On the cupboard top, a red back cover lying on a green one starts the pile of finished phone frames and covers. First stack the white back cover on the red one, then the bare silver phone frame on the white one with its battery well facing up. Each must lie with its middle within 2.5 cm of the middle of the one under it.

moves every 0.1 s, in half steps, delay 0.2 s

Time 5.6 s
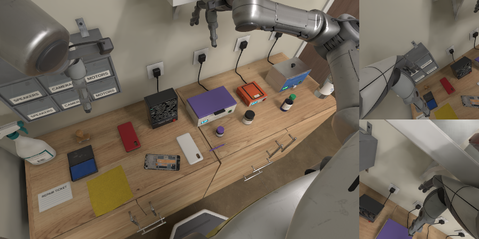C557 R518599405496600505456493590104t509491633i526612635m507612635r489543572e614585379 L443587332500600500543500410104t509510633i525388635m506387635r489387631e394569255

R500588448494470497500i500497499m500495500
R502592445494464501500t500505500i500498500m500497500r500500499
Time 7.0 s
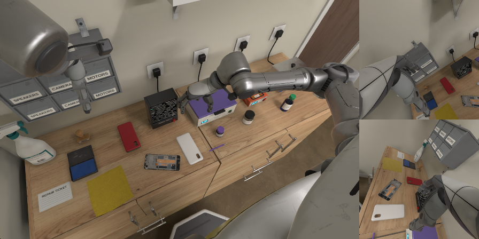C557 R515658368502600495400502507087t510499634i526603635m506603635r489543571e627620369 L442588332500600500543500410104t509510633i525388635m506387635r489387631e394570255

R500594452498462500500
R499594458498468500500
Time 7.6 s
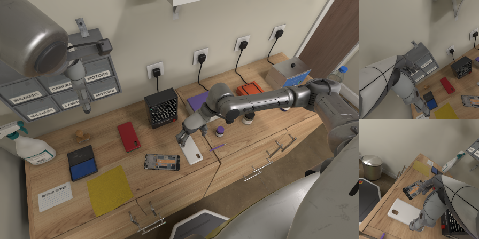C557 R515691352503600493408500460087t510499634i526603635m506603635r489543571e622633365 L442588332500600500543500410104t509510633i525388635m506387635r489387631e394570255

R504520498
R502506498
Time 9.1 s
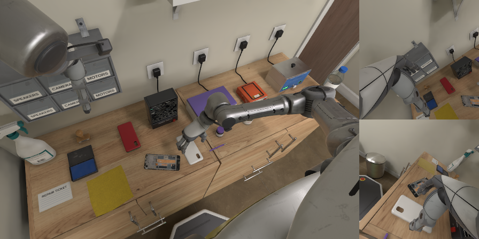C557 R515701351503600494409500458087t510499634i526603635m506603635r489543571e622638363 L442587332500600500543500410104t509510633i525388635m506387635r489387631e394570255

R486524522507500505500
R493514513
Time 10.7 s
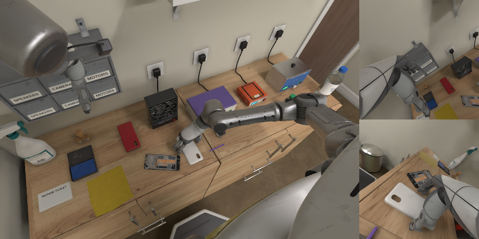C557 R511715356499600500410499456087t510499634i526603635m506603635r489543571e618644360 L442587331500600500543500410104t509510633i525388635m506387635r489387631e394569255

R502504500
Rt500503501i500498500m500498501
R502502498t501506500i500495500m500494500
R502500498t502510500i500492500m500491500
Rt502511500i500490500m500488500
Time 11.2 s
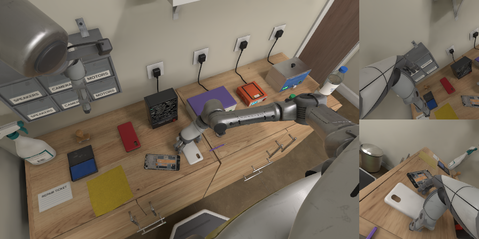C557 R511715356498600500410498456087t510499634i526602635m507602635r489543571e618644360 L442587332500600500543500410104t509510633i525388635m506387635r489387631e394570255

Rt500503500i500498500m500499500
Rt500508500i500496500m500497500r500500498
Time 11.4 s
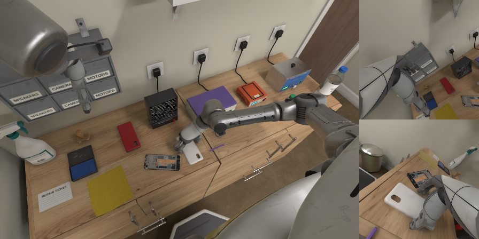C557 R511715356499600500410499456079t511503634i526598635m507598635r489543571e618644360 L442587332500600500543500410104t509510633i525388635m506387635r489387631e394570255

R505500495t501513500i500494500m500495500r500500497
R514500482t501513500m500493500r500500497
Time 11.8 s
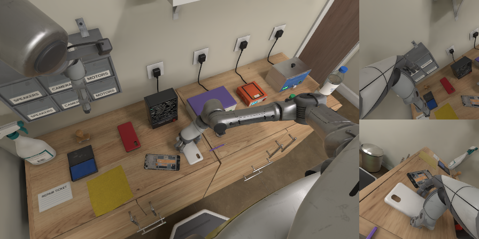C557 R511715356499600500410499456067t512510634i526592635m507593635r489544570e618644360 L442587332500600500543500410104t509510633i525388635m506387635r489387631e394569255

R543502441t500506500r500500497
R545502436t500506500i500496500r500501498
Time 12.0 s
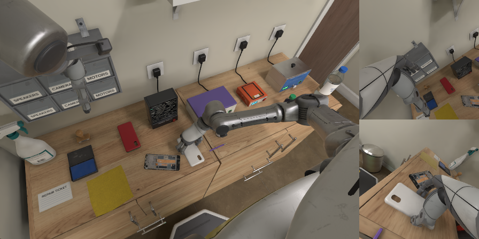C557 R513714353499600500410499456064t512511634i526591635m507591635r489544568e620645359 L442587332500600500543500410104t509510633i525388635m506387635r489387631e394569255

R543504439t500507500m500498500
R537504451t500507500r500501499
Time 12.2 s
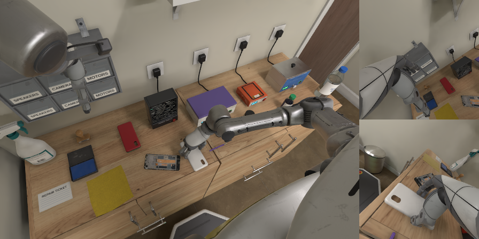C557 R517714347499600500410499456063t512511634i525590636m507590635r489544566e625646356 L442587332500600500543500410104t509510633i525388635m506387635r489387631e394569255

R526504465t500508500i500495500m500497500
R516504480t500507500
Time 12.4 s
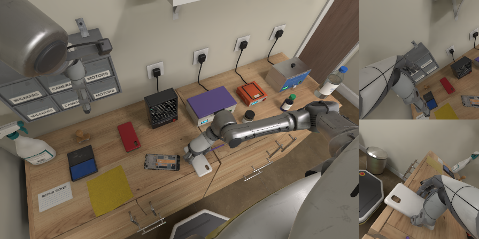C557 R522714341499600500410499456062t512511634i526590636m507590635r489544565e630647353 L442587332500600500543500410104t509510633i525388635m506387635r489387631e394569255

Rt499507500
Rt499507499r500501499
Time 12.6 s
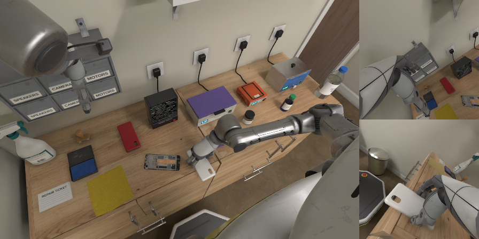C557 R524714338498600500410499456062t512512634i526590636m507590635r489545564e632648351 L442587332500600500543500410104t509510633i525388635m506387635r489387631e394570255

R504504498t499506500i500497500
Rt499504500i500498500m500498500r500500499
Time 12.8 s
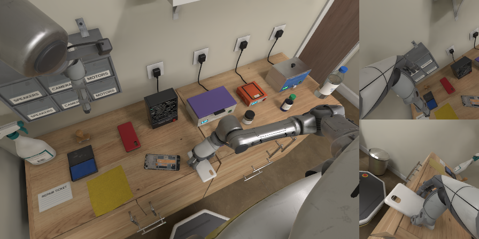C557 R525714336499600500410499456062t512512634i526589636m507590635r489545564e633648350 L442587332500600500543500410104t509510633i525388635m506387635r489387631e394570255

Rt500501500i500499500m500499500r500499500
Rt500499500i500501500m500501500r500499501
hold
Ri500501500m500501500
Rt500499500i500501500m500501500
Rt500497500i500503500m500503500
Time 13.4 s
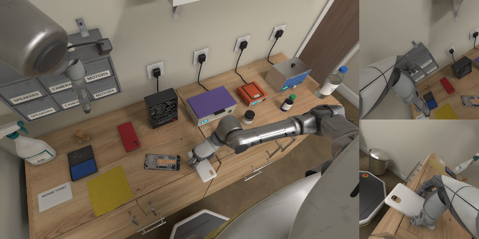C557 R525714336499600500410499456065t512510634i526591636m507591635r489545564e633648350 L442587332500600500543500410104t509510633i525388635m506387635r489387631e394570255

Rt499494500i500507500m500508500r500500502
Rt499492500i500508500m500509500r500499504
Rt499492500i500505500m500506500r500499505
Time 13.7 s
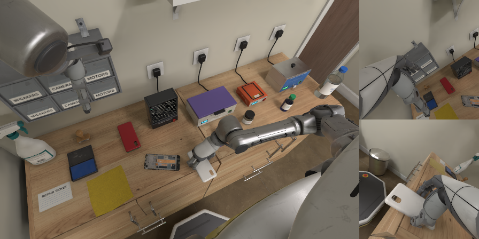C557 R525715336499600500410499456067t512509634i526592636m507592635r489545564e633648350 L442587332500600500543500410104t509510633i525388635m506387635r489387631e394570255

R504500496t499494499i500501500r500499504
R508498485t500499500m500501500r500500503
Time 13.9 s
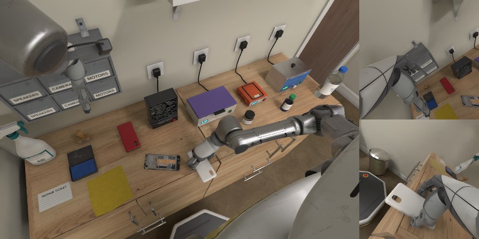C557 R525715336499600500410499456077t511505634i526598636m507598635r489544566e633648350 L442587332500600500543500410104t509510633i525388635m506387635r489387631e394570255

R513496472t500503500m500498500
R520496461t500509501i500497500m500495500r500500499
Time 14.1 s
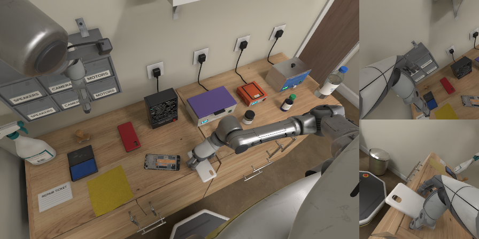C557 R525715336499600500410499456083t510501634i526599636m507600635r489543569e633648350 L442587332500600500543500410104t509510633i525388635m506387635r489387631e394570255

R523498455500498500500t500513501i499495501m500493500r500500497
R523500455t500499500i499500500m500501500r500500501
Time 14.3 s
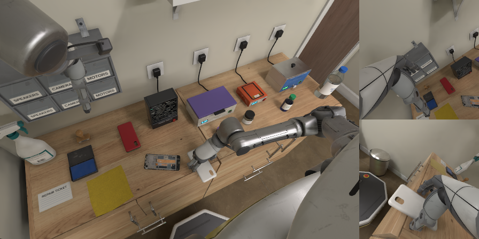C557 R526714333499600500410499456082t510501634i526599636m507600635r489544571e634649349 L442587332500600500543500410104t509510633i525388635m506387635r489387631e394570255

R519500459t499496499i500502499m500503500
R515502472
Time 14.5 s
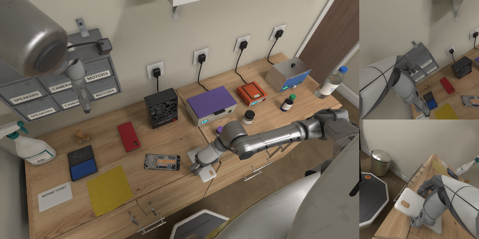C557 R529714329499600500410499456072t512508635i526596636m507595635r489544569e637650346 L442587332500600500543500410104t509510633i525388635m506387635r489387631e394569255

R508506483
R503508494
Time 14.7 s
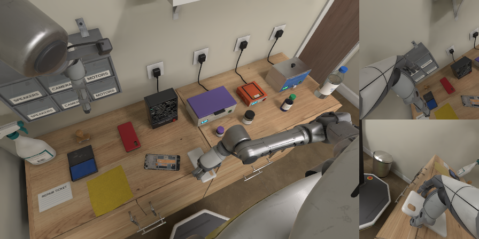C557 R530714326499600500410499455073t511507635i525597636m507596635r489543570e639651344 L442587332500600500543500410104t509510633i525388635m506387635r489387631e394570255

R502508498
hold
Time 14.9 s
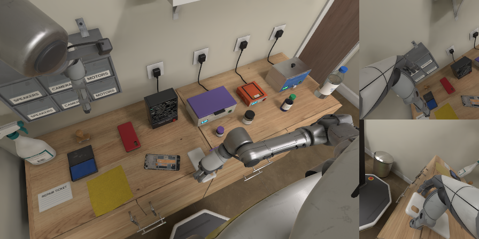C557 R532715323499600500410499455078t511504634i526598635m507598635r489544571e640652342 L442587332500600500543500410104t509510633i525388635m506387635r489387631e394570255

hold
hold
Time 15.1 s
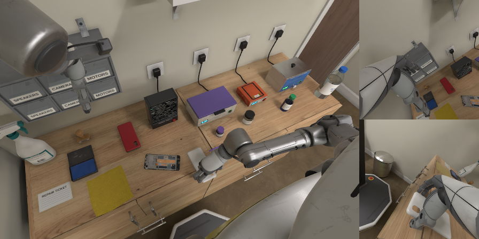C557 R532716323499600500410499455078t511504634i526598635m507598635r489544571e640652342 L442587332500600500543500410104t509510633i525388635m506387635r489387631e394570255

Rt501504500i500494500m500496500
R500500498t501506500i500493500m500495500
Ri500493500m500495500
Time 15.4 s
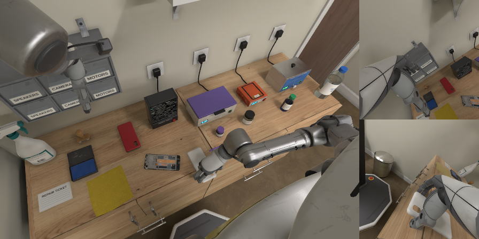C557 R532716323499600500410499455078t511504634i526598635m507598635r489544571e640652342 L442587332500600500543500410104t509510633i525388635m506387635r489387631e394570255

Rt500501500i500498500m500495500
Rt501518499i499491500m500492499r500500499
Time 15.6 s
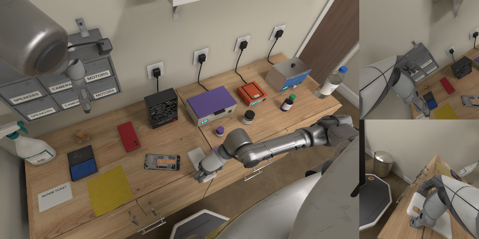C557 R532716323499600500410499455072t511507634i526594635m507595635r489544571e640652342 L442587332500600500543500410104t509510633i525388635m506387635r489387631e394570255

R500496498t503537494i499482499m500484497r500500497
R500488498t505551488i498475497m499478495
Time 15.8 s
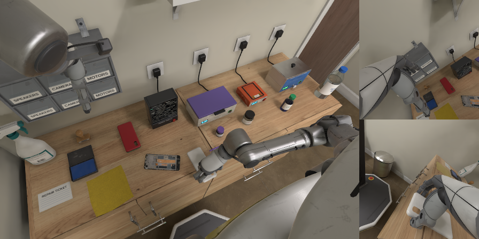C557 R532716323499600500411499455070t511506634i526593635m507593635r489544571e640652342 L442587332500600500543500410104t509510633i525388635m506387635r489387631e394570255

R498476500t504545491i498477498m499480496r500500497
R485458506t503539492i498478498r500500497
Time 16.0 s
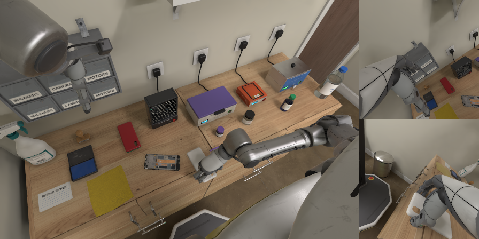C557 R532716323499600500411499455067t512509634i526592635m507593635r489544569e639652342 L442587332500600500543500410104t509510633i525388635m506387635r489387631e394570255

R467446510t502531495i499482498m500485497r500500497
R435450512500504500500t501523497i499487499m500489498r500500497
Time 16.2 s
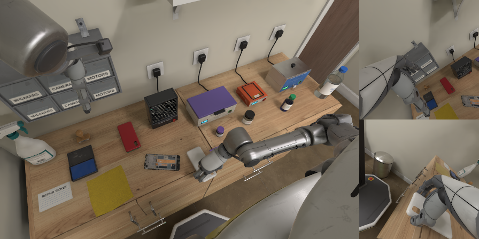C557 R531714323499600500411499455066t512510634i526592635m507593635r489544568e639652343 L442587332500600500543500410104t509510633i525388635m506387635r489387631e394570255

R409460511500506500500t501517499i499490500m500492499r500501497
R394474508500508500500t500513499i499492500m499494499r500501497
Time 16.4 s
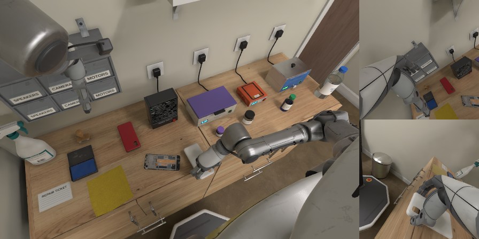C557 R527707324499600500410499456066t512509634i526591635m507592635r489544566e636651346 L442587332500600500543500410104t509510633i525388635m506387635r489387631e394570255

R388484505500510500500t500511500i499494500m499496500r500501497
R387492501500512502500t500512500i500493500m500495500r500501498
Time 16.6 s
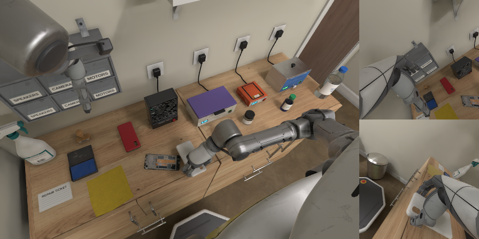C557 R519704325499600500409499457067t512509634i526592635m507592635r489544564e627653349 L442587332500600500543500410104t509510633i525388635m506387635r489387631e394570255

R387496501500514502500t501520498i499490499m500492499r500501499
R390498507502514502500t502532496i499484499m500486498
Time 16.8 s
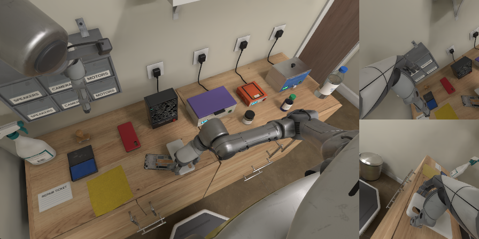C557 R507703326500600499408499461068t512508634i526592635m507592635r489545562e615657351 L442587332500600500543500410104t509510633i525388635m506387635r489387631e394569255

R389498515502514502500t503541492i498479498m499481496
R392498527502514502500t503539493i498480498m499482496r500501499
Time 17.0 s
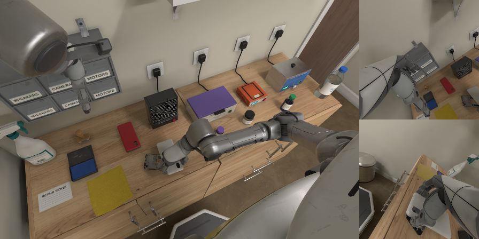C557 R494702326499600499406499465068t512508634i526592635m507592636r489545561e604660351 L442587332500600500543500410104t509510633i525388635m506387635r489387631e394569255

R396498538500516502500t502536494i498481498m499484497
R403498552500514504500t502532495i499483498m500485497
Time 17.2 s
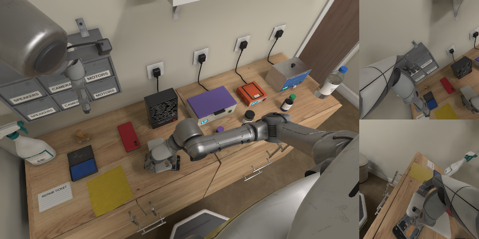C557 R479702328500600499404500471066t512509634i526591636m507592636r489546561e592661350 L442587332500600500544500410104t509510633i525388635m506387635r489387631e394569255

R411498563502514504500t501528496i499485499m500488498
R416500572502512502500t501522497i499488499m500490498
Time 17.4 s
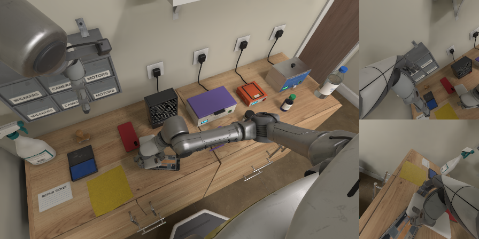C557 R471702331500600499403500475066t512509634i525591635m507592635r489546561e581661350 L442587332500600500544500410104t509510633i525388635m506387635r489387631e394569255

R420502576502512502500t501518499i499490500m499492499
R426508571t500516499i499492500m499494499
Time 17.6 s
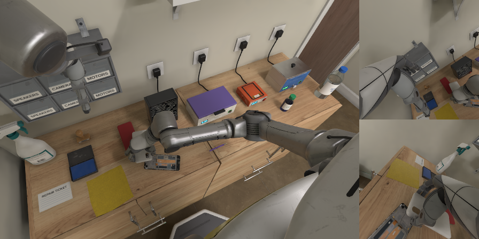C557 R458702340500600499402499481066t512509634i526591635m507592635r489547560e573658350 L442587332500600500544500410104t509510633i525388635m506387635r489387631e394569255

R437514560502506504500t500515499
R455520542t501521498i499489499m500492499
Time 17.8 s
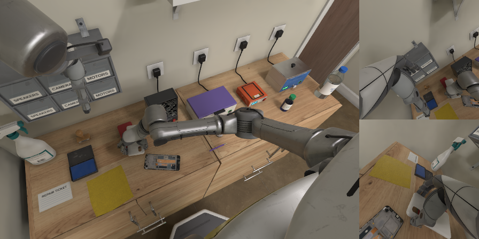C557 R450703347500600499401500484067t512508634i526591636m507592635r489547560e564655351 L442587332500600500544500410104t509510633i525388635m506387635r489387631e394569255

R473522523t502530496i499485499m500487498
R489514511t502532495i499484498m500486497
